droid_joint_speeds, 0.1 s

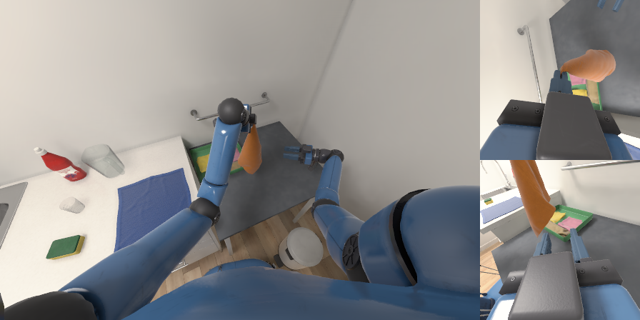R joints 38 29 60 79 -100 -92, 598 -347 997, 46 87 -18, 88 -47 0, 40. L joints -34 41 102 -1 -98 -75, 617 -143 1200, 59 -38 -71, -71 16 -68, 2. Torso joints 711. Base. Head -10 52. Camera 104 -13 1630, 60 -11 -79, -17 -98 0

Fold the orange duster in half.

[-0.01, 0.02, -0.04, 0.02, -0.06, -0.11, 0.57, -0.01, -0.01, -0.01, -0.02, 0.03, -0.25, 0.96, 0.000, 0.000, 0.000, 0.00, 0.00, 0.00]
